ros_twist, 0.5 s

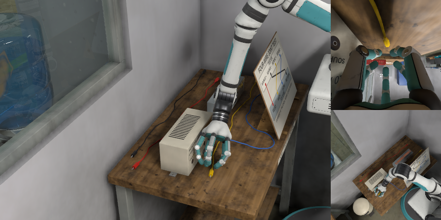R 447 365 57, -4 72 -69, -64 51 57, 42, tips 0 -29 146, 28 -9 147, 17 23 146, -17 23 146, -27 -9 147. Base. Camera -12 1611 1069, 38 -77 -51, -91 -42 -5

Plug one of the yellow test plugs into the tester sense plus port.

twist: {linear: {x: -0.004, y: -0.002, z: -0.050}, angular: {x: 0.01, y: -0.12, z: 0.18}}
gripper: {position: 0.042}
thumb: {thumb_x: 0.000, thumb_y: 0.000, thumb_z: 0.000}
index: {index_x: 0.000, index_y: 0.000, index_z: 0.000}
middle: {middle_x: 0.000, middle_y: 0.000, middle_z: 0.000}
ring: {ring_x: 0.000, ring_y: 0.000, ring_z: 0.000}
little: {little_x: 0.000, little_y: 0.000, little_z: 0.000}
cmd_vel: {linear: {x: 0.000, y: 0.000}, angular: {z: 0.000}}
